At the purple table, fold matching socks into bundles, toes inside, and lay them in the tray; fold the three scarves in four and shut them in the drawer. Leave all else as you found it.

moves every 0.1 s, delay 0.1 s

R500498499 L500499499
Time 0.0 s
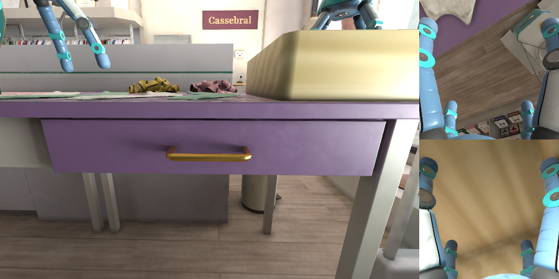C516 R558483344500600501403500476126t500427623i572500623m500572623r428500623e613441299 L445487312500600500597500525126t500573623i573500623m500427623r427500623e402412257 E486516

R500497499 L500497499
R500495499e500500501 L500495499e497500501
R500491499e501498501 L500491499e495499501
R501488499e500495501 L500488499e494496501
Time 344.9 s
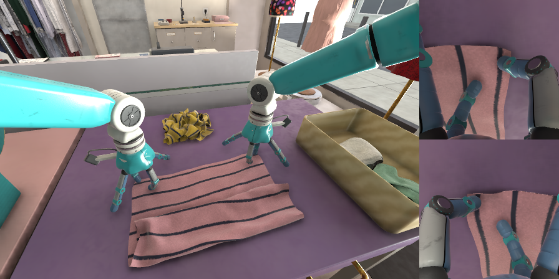C538 R532592354500600499451500413030t500479623i596500608m500522623r404500608e572496311 L456593327500600500413500549030t500522623i590500614m500479623r404500609e426501272 E485538

R500501499 L500501499
Rt500499501 L500501500
R500501499
Lm500499501
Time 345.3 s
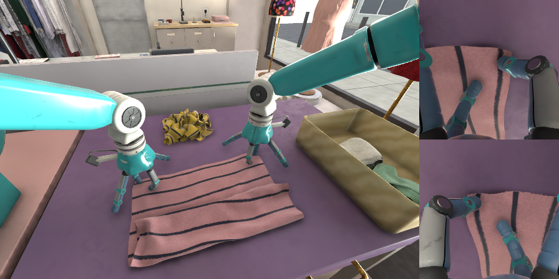C538 R532593355500600500451500413030t500479623i596500608m500522623r404500608e571497311 L456593328500600501413500549029t500522623i590500614m500479623r404500609e427502272 E485538

hold
Lm500498501
L500502499t500500501
Rt500498501
L500503499
Lm500498501
Rt500498501
hold
Rt500502501m500497500 Lt500497500i506500495m500501501
Rt500504500m500495500 Lt500495500m500504501
R500502499t500505500
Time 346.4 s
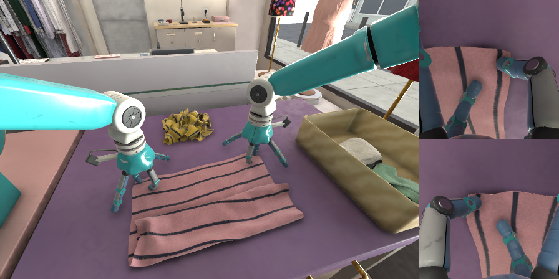C538 R532593355501600500451500413028t500480623i596500608m500521623r404500608e571497312 L456593328500600501413500549027t500519623i592500612m500479623r404500609e428502272 E485538

Rt500505500m500495500 Lt500495500i503500497m500504500
Rt500504500m500495500 Lt500496500m500504500
Rt500504500m500495500 Lt500496500m500504500
Rt500504500m500495500 Lt500496501
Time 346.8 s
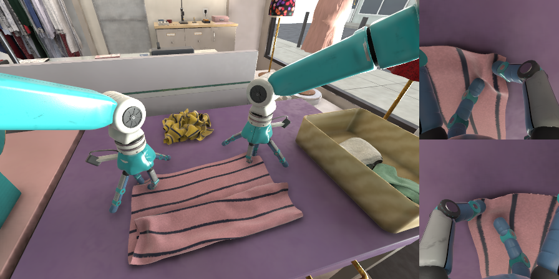C538 R531593355500600500451500413017t500486623i596500608m500516623r404500608e571497312 L456593328500600501413500549016t500513623i594500611m500484622r404500609e428502272 E485538

Rt500504501m500495500 Lt500496501m500504501
Rt500504501m500500499 Lt500496501
Rt500504500m500501500 Lt500496500m500500501
R502502500t500505500 Lt500495500m500498500
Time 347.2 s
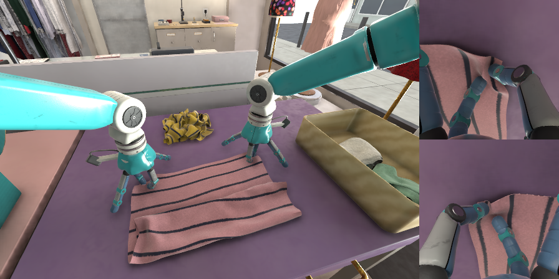C538 R531593355500600500451500413009t500492623i596500608m500514623r404500608e571497312 L456593328501600501413500549006t500507623i593500611m500487623r404500609e428502272 E485538

Rt500504500 Lt500496500
Rt500504500 Lt500496501
Rt500504500 Lt500497501
Lt500497499m500503499
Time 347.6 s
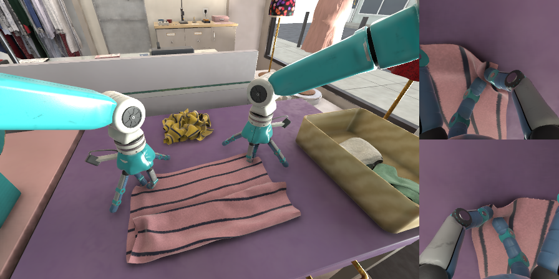C538 R531593355500600500451500413004t500497623i596500608m500514623r404500608e571497311 L456593328500600501413500549001t500501623i593500611m500486622r404500609e428502272 E485538

Rm500499500 Lt500490493i501500499m500517491r501500501
Rt500507496i498500502m500487494r502500502 Lt500483485i499500501m500528481r504500503
Rt500515489i495500504m500475485r505500504 Lt500479482i496500503m500532476r507500505
Rt500520483i495500504m500469476 Li495500504m500531477
Ri495500504m500472478r505500504 Lt500480483i495500504r505500504
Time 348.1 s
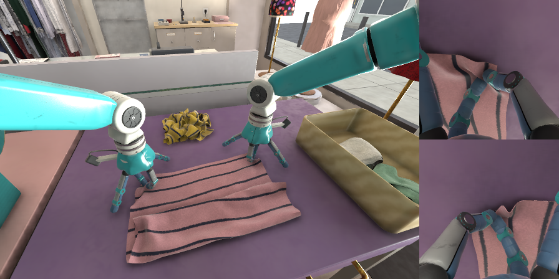C538 R531593355500600499451500413000t500502621i595500610m500510621r405500610e571497311 L456593328500600501413500549000t500500622i591500613m500487621r408500612e428502272 E485538

Ri495500504r505500504 Li495500503r506500504
Ri495500504r505500504 Li497500502
Ri494500504r506500504 Li498500501r506500504
Ri494500504r506500504 Li496500502r506500503
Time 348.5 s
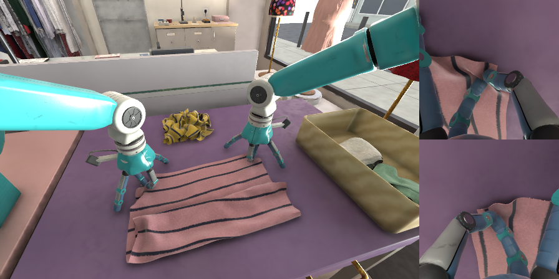C538 R531593355500600499451500413000t500503620i589500615m500510621r411500614e571497311 L456593328500600501413500549000t500500621i585500617m500488621r415500617e428502272 E485538

Ri495500503r506500504 Lr506500503
Ri495500503r506500503 Li496500502
Rr505500503 Li496500502r505500502
Ri496500502r504500502 Li496500502
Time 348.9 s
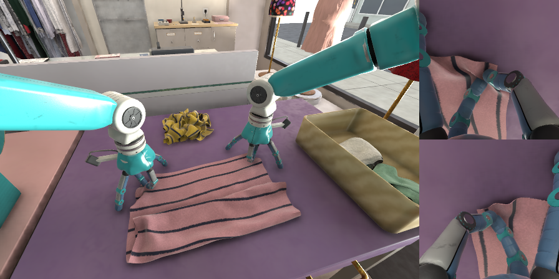C538 R532593355500600499451500413000t500503620i582500619m500510621r419500619e571497311 L456593328500600501413500549000t500500621i581500619m500488621r422500620e428502272 E485538

Rr504500502 Li496500502
Rr503500501 Li497500501
Ri497500501 Li497500501
Rr502500501
Ri497500501
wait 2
R500494499 L500496498
R501489499 L500491498
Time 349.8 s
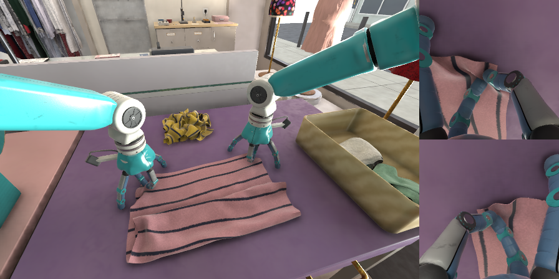C538 R532593355500600499451500413000t500503620i576500622m500510621r424500622e571497311 L456593328500600501413500549000t500500621i575500622m500488621r425500622e428502272 E485538

R500486500 L500486499
R500486499 L500485499
R500486499t500498503i521500487m500499502r479500486 L501486499
R500487499t500494503 L501486499
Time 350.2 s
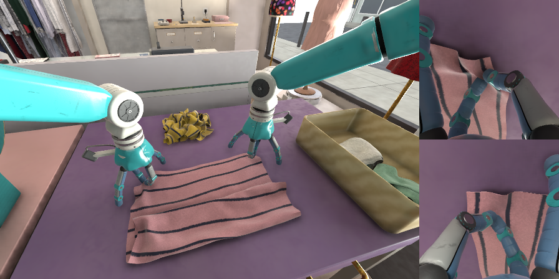C538 R532589354500600499451500413000t500503620i575500622m500510621r425500622e574494312 L456589328500600501413500549000t500500622i575500622m500488621r425500622e424499273 E485538

R500487499t500495502m500497501 L501486499
R500487499m500494500 L500487499
R500492499m500494500 L500491498
Rm500494500 L500496499
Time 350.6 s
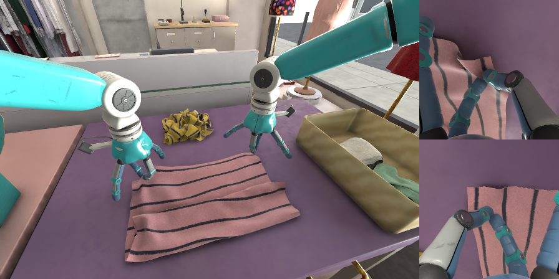C538 R532583354500600500451500413000t500497623i595500609m500509624r405500609e576490313 L456584327500600500413500549000t500500622i575500622m500488621r425500622e420496274 E485538

Rt500509494i499500500m500486491r501500501
R500498499t500511493i495500504m500484489r505500504
Rt500505498i495500504m500495496
Ri495500504m500495497r505500504
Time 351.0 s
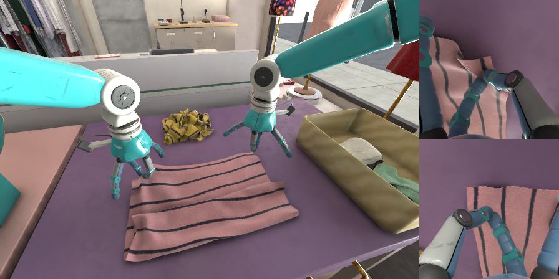C538 R532583354500600499451500413000t500497623i594500610m500506623r405500610e577490313 L456583327500600500413500549000t500500622i575500622m500488621r425500622e420495274 E485538

Rt500503498i495500504m500495497r505500503
Ri495500504r504500503
Ri496500503
Rt500503498i498500501
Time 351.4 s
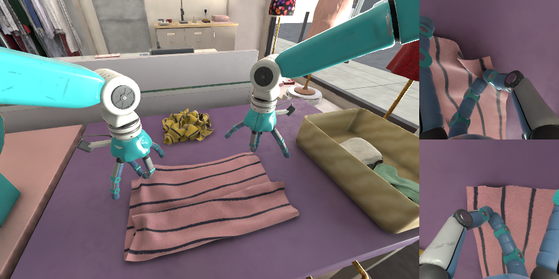C538 R532583354500600499451500413000t500497623i589500615m500507623r411500614e577490313 L456583327500600500413500549000t500500622i575500622m500488621r425500622e420495274 E485538

Ri500500499m500495497r502500502
Rt500503498i500500499
Ri501500500
Ri500500501
Ri499500501
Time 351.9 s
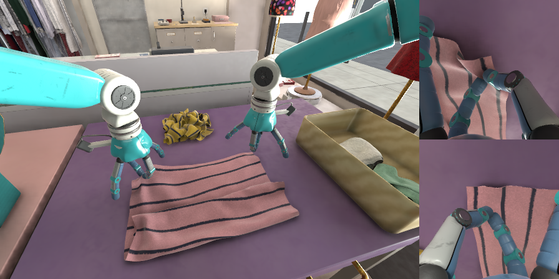C538 R532583354500600499451500413000t500497623i587500615m500507623r413500616e577490313 L456583327500600500413500549000t500500622i575500622m500488621r425500622e420495274 E485538

Rt500502498i501500499
Rr500500499
Ri501500499m500496497
R499500499t500500499m500499498r498500499
R498503499t500489502i503500498m500510501r495500497
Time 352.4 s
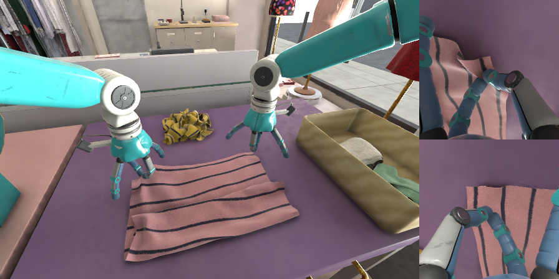C538 R532583354500600499451500413000t500496622i588500615m500506623r414500616e577490313 L456583327500600500413500549000t500500622i575500622m500488621r425500622e420495274 E485538

R497505498t500477502i507500494m500521502r492500494
R496505498t500476501i508500493m500524501r492500494
R496505498t500483499i506500495m500517500
R497505499t500492499
